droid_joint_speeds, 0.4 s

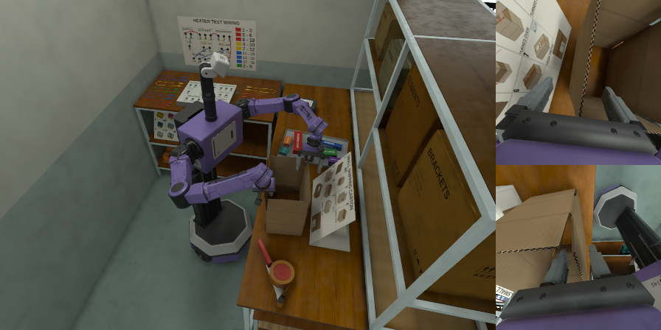R joints 105 48 97 89 -21 -119 -34, 510 -172 267, -9 34 -93, -86 -50 -11, 40. L joints 106 30 93 75 -39 -97 -162, 596 69 266, 13 -41 -90, -86 -50 11, 94. Torso joints 782. Base. Camera 927 -859 1276, -42 56 -72, 81 59 -1

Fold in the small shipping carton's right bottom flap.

[0.16, -0.05, -0.04, -0.12, 0.19, -0.16, 0.08, 0.57, 0.19, -0.03, 0.01, -0.15, 0.24, -0.22, 0.08, 0.00, 0.000, 0.000, 0.000, 0.000]
